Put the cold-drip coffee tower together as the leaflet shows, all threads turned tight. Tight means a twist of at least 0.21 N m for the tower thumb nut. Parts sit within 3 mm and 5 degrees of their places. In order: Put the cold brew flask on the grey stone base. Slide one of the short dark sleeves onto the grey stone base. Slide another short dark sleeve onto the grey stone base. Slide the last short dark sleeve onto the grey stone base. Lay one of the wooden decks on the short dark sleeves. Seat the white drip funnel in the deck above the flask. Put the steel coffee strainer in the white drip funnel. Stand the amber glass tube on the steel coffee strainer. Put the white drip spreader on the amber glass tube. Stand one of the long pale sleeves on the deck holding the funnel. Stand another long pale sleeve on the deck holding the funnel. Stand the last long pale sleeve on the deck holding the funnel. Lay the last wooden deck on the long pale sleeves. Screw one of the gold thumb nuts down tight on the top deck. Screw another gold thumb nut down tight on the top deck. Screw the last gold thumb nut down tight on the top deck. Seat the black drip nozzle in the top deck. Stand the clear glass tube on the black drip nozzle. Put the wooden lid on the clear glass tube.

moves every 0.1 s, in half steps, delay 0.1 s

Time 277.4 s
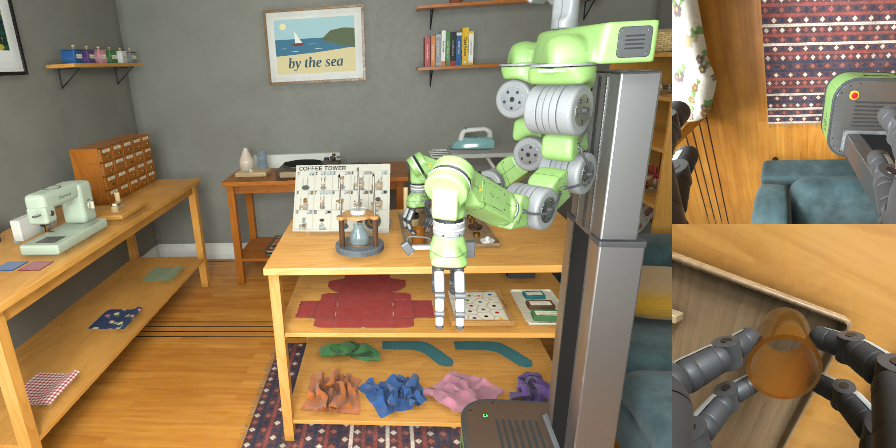C518 R567652700500600500405500470033t519476646i518525646m482525646r482476646e617597644 L545614473499600500515500599126t518574647i518426647m482426647r482574647e598581518

R489466501m500477492
R469446505t499517494
R450434512500498500500t499520493i500473490m500474490r500525490
R434428517500496500500t499522492i500470488m500471488r500528488
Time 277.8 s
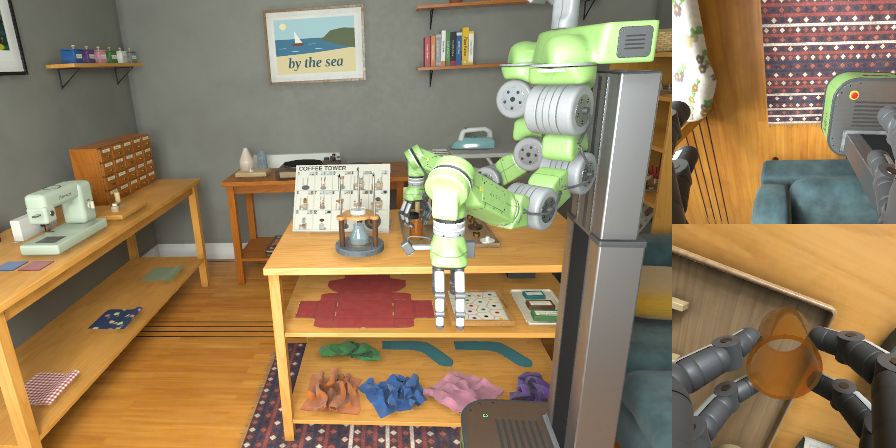C518 R564643700500600501405500469033t519476646i518525646m482525646r482476646e616594645 L545614473499600500515500599126t518574647i518426647m482426647r482574647e598581518

R428428521500494500500t499524490i500467486m500468486r500531486
R426426526
R429424526500496500500
R432422523500494500500t499523491r500530487
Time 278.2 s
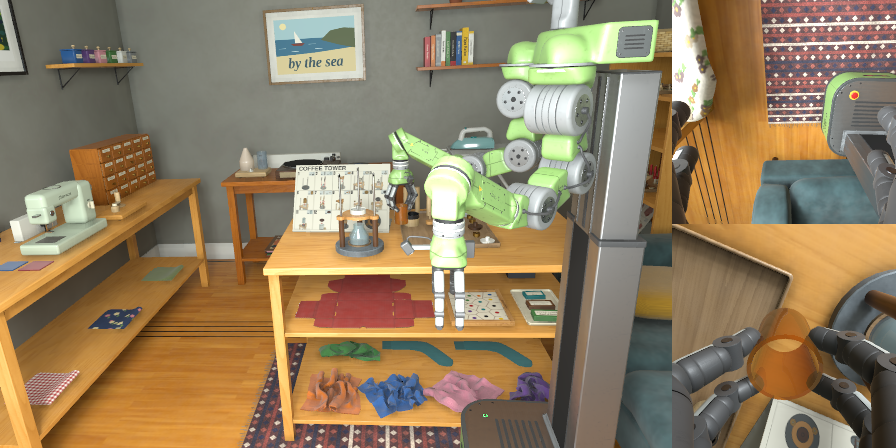C518 R550628705500600500406500467032t519477646i518525646m482525646r482477646e604586653 L544614473499600500515500599126t518574647i518426647m482426647r482574647e598581518

R429426514500494500500
R419434503500494500500
R410446493501494501500
R404460482501494501500
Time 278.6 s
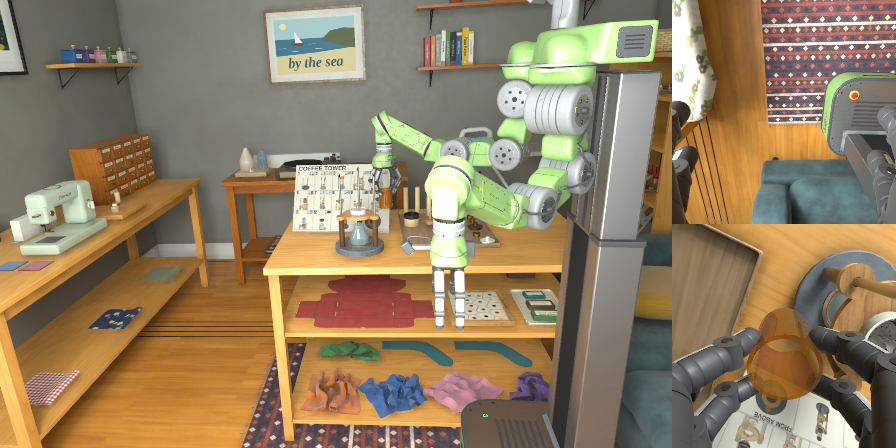C518 R535613708501600500407501462032t519477646i518525646m482525646r482476646e592574661 L545614473499600500515500599126t518574647i518426647m482426647r482574647e598581518

R404476476
R409490473500496500500
R422502476
R439512481500498503500e479488497
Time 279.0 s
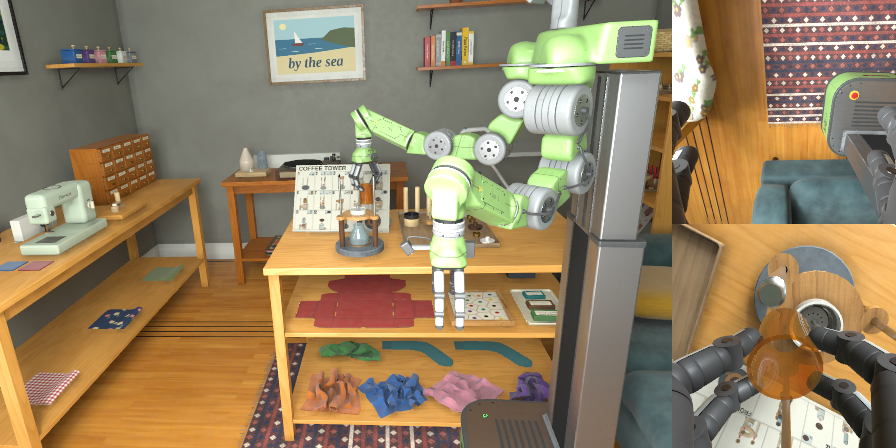C518 R517608703501600500409501459032t519477646i518525646m482525646r482476646e578566663 L544614473499600500515500599126t518574647i518426647m482426647r482574647e598581518

R461518487e494498498
R480514493e505504497
Re511508499
hold
